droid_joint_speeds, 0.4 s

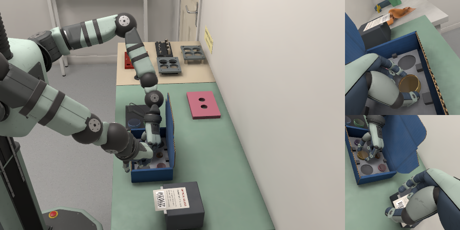R joints 148 19 6 108 -13 -28 -44, 487 -157 187, -19 5 -98, 67 73 -10, 22, tips 13 15 104, 13 63 105, 6 37 63, -9 34 55. L joints 107 29 37 98 0 -20 -60, 461 52 29, -35 -25 -90, -57 82 -1, 21, tips 13 -16 104, 13 -62 106, 5 -38 53, -9 -36 47. Torso joints 799. Base. Camera 666 -789 878, -10 78 -61, 99 15 3

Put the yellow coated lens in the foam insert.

[0.00, 0.00, 0.00, 0.00, 0.00, 0.00, 0.00, 0.72, 0.000, 0.000, 0.000, 0.000, 0.000, 0.000, 0.000, 0.000, 0.000, 0.000, 0.000, 0.000, 0.01, 0.01, 0.00, 0.01, 0.00, 0.00, 0.00, 0.75, -0.001, 0.032, 0.005, -0.001, -0.030, 0.005, 0.000, 0.000, 0.000, 0.000, 0.000, 0.000, 0.000, 0.000, 0.000, 0.000]
